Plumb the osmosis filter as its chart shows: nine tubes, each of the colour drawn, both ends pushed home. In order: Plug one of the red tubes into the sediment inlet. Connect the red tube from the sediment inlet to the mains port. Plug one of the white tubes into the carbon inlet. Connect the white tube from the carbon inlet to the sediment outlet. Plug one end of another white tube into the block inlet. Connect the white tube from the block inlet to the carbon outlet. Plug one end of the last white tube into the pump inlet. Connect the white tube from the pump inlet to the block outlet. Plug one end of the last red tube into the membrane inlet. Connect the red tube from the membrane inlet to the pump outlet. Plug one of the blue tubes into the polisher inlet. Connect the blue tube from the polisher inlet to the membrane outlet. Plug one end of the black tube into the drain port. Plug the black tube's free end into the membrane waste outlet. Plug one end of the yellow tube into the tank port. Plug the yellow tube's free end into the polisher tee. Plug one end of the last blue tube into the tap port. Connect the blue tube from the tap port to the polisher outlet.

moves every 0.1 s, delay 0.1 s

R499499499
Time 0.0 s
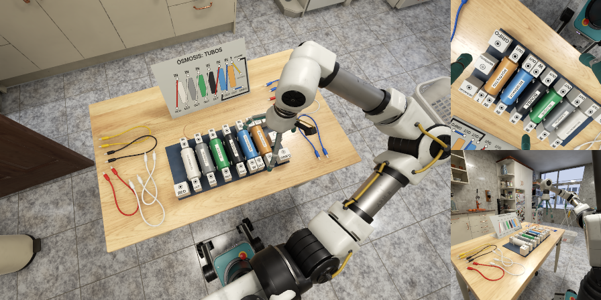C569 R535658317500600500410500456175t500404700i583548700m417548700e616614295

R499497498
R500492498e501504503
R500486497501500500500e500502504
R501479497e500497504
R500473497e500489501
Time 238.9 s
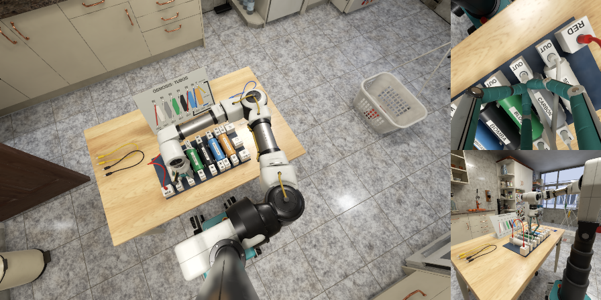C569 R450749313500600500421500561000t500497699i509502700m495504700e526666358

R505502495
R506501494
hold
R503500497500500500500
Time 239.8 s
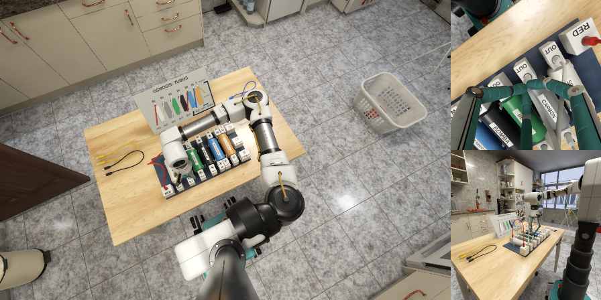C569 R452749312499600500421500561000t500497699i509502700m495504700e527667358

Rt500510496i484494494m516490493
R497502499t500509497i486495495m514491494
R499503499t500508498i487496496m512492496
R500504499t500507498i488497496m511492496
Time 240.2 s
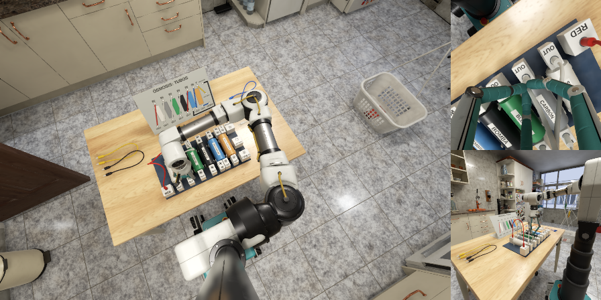C569 R451749312499600500421500561000t500496699i509502700m495504700e526667358

Rt500506498i489497496m510493496
Ri489497496
Rm509493496
Ri490497497
Rt500505499
Rm508493497
R500504499t500516493i475489489m523484488
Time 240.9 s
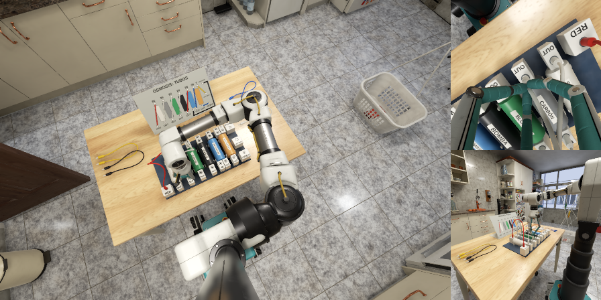C569 R451750312499600499421500561001t500497700i510502700m496505701e526668358

R500509499t500533483i455477473m543473472
R501515499t500549469i438467451m560463449
R501521499t500551466i436466447m562462445
R502523499i437466448
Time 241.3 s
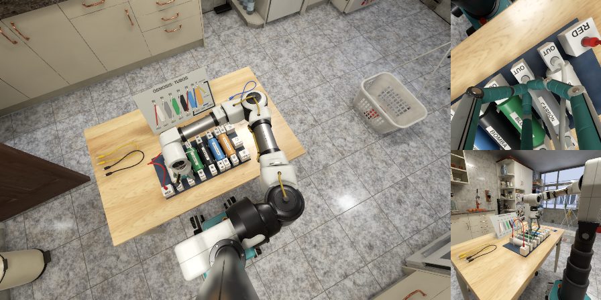C569 R451752312499600499421500561000t500498699i508502699m496505700e526669358

R502526499t500549469i438466451m561462448
R501523500t500547472i440468456m558464453
R501523499t500543477i445471463m554467461
Rt500539481i450474469m549470467
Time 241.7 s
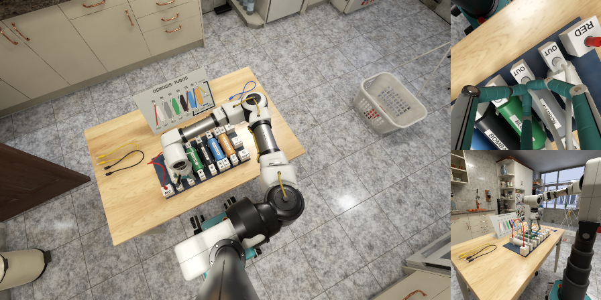C569 R450754313498600500421499561000t500497696i508502697m496504698e525670359

Rt500534485i455477475m544473473
R501517499t500529488i460480480m538476478
R500508499t500524491i466483485m533479483
R500503499t500519494i472487489m527483488
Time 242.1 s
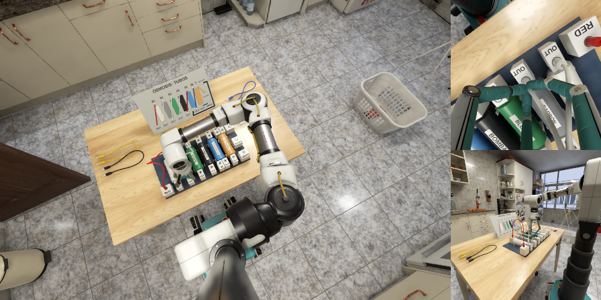C569 R450754313498600500421499561000t500497697i509502698m496504698e525670359

R500503499t500517495i475488491m524484490
Rt500519493i473488489m526483488
Rt500520493i471487488m527483487
Rt500521491i470486486m528482485
